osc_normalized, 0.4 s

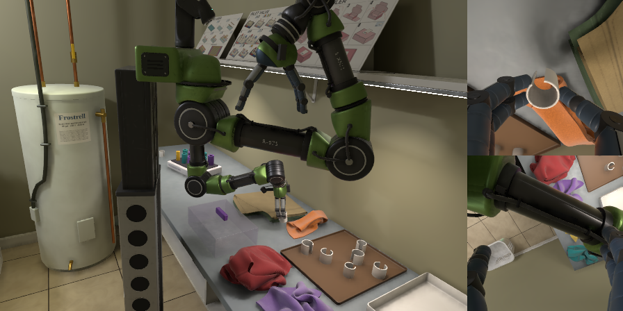R 233 -344 1479, 0 0 -100, 100 0 0, 126, tips 0 -75 146, 12 74 147, -12 74 147. L 461 128 933, 18 -4 -98, 42 91 5, 30, tips 0 23 145, 12 -24 146, -12 -24 147. Base. Camera 37 -1031 1590, 15 94 -32, 99 -15 5

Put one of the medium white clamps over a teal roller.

[0.000, 0.000, 0.000, 0.000, 0.000, 0.000, -1.00, 0.000, 0.000, 0.000, 0.000, 0.000, 0.000, 0.000, 0.000, 0.000, -0.235, 0.380, 0.308, -0.011, 0.025, 0.268, 0.77, 0.000, 0.000, 0.000, 0.000, 0.000, 0.000, 0.000, 0.000, 0.000, 0.000, 0.000, 0.000]
